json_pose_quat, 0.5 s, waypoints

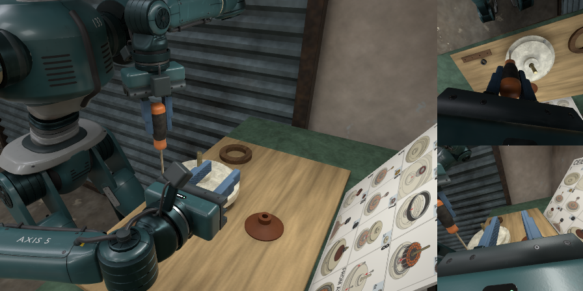R 541 -91 1022, -1 100 0, 100 1 0, 44. L 356 -23 1036, 0 0 -100, 48 88 0, 29. Base. Camera 760 -464 1318, -44 75 -49, 86 51 0
{"right": {"position": [0.541, -0.091, 1.022], "rotation": [0.501, -0.498, -0.503, -0.498], "gripper": 0.044}, "left": {"position": [0.356, -0.023, 1.036], "rotation": [0.001, -0.250, -0.968, -0.001], "gripper": 0.029}, "base": [0.000, 0.000, 0.000]}

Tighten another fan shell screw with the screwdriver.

{"left": {"position": [0.357, -0.022, 1.040], "rotation": [-0.006, -0.100, -0.995, -0.003], "gripper": 0.000}}
